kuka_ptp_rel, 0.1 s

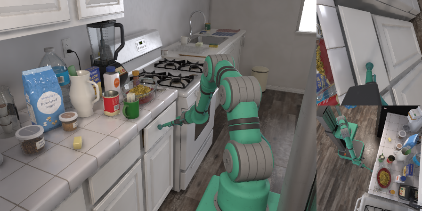R joints 56 33 39 77 98 47 -67, 616 -498 799, 83 -15 -53, -52 9 -85, 40. Torso joints 529. Camera 1 684 1553, 42 -81 -42, -89 -45 -2

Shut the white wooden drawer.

PTP_REL {A1 -0.21, A2 0.15, A3 -0.05, A4 -0.19, A5 0.17, A6 -0.16, A7 0.12}
